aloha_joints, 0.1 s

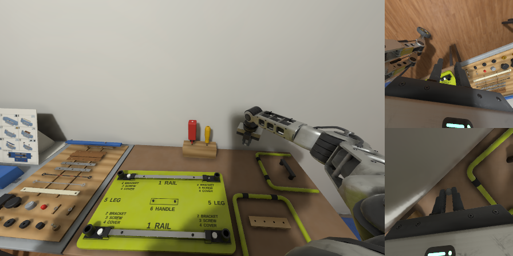R joints 51 61 -54 64 61 -76 60, 491 -551 92, 13 -22 -97, -86 -50 0, 16. L joints 69 101 -60 128 -81 94 -40, 280 399 264, 1 -1 -100, 92 38 0, 29. Torso joints 468. Base. Head -26 34. Camera 120 -38 560, 75 -36 -55, -43 -90 0
[1.206, 1.767, -1.054, 2.226, -1.411, 1.643, -0.692, 0.26, 0.893, 1.071, -0.936, 1.121, 1.061, -1.324, 1.048, 0.14, 0.468, 0.000, 0.000, 0.000, -0.445, 0.586]

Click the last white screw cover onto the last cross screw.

[1.208, 1.771, -1.053, 2.231, -1.409, 1.643, -0.691, 0.26, 0.889, 1.075, -0.935, 1.125, 1.063, -1.321, 1.049, 0.00, 0.468, -0.002, 0.000, -0.012, -0.445, 0.586]
